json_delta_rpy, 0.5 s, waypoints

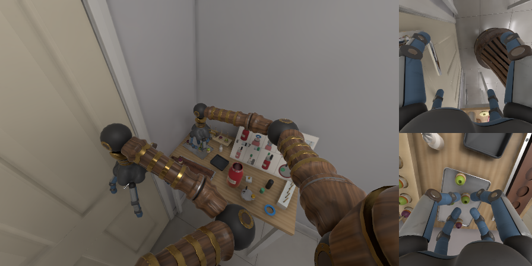R 796 -152 54, 0 0 -100, -17 99 0, 40, tips 0 -30 179, 30 0 179, 0 30 178, -29 0 179. L 470 160 221, 0 0 -100, 0 -100 0, 195, tips 0 110 179, 110 0 179, 0 -110 179, -110 0 179. Base. Camera 119 -18 812, 72 -14 -68, -19 -98 0

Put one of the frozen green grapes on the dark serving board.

{"right": {"position": {"x": 0.9, "y": -0.4, "z": -22.0}, "rotation": {"roll": -0.3, "pitch": -0.2, "yaw": 0.0}, "grip": 0.14, "thumb": {"thumb_x": 0.0, "thumb_y": 8.4, "thumb_z": 0.0}, "index": {"index_x": -8.9, "index_y": 0.0, "index_z": 0.2}, "middle": {"middle_x": 0.0, "middle_y": -6.1, "middle_z": 0.1}, "ring": {"ring_x": 7.1, "ring_y": 0.0, "ring_z": 0.1}}, "left": {"position": {"x": 0.1, "y": -0.2, "z": 0.0}}, "base": {"forward": -0.1, "left": -0.1, "turn_left": 0.0}}
